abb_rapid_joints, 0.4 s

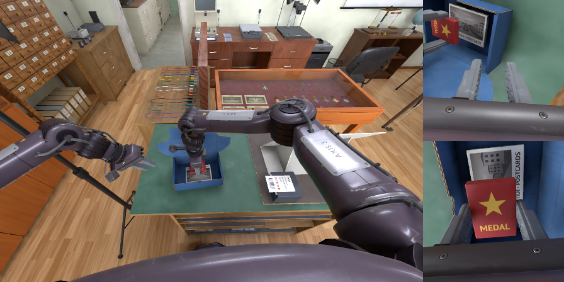R joints 81 5 -105 69 -72 -3 65, 497 12 110, 0 0 -100, 100 0 0, 54. L joints 58 66 -66 107 -65 6 -47, 469 201 204, 11 -48 -87, -8 87 -49, 30. Torso joints 835. Base. Camera 132 -7 740, 62 -8 -78, -12 -99 0
T_ROB_R: MoveAbsJ [81.4,4.6,-105.4,69.1,-71.8,-2.5,65.0], vmax, fine, tool0;
T_ROB_R: g_MoveTo 53.5;
T_ROB_L: MoveAbsJ [58.2,66.1,-66.4,106.9,-65.0,5.7,-47.4], vmax, fine, tool0;
T_ROB_L: g_MoveTo 29.6;
Set_torso [834.9];
Set_base [0.0,0.0,0.0];

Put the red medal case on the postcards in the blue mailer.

T_ROB_R: MoveAbsJ [77.1,1.7,-108.0,61.3,-67.6,-2.9,60.8], vmax, fine, tool0;
T_ROB_R: g_MoveTo 47.4;
Set_base [0.0,-0.1,0.0];
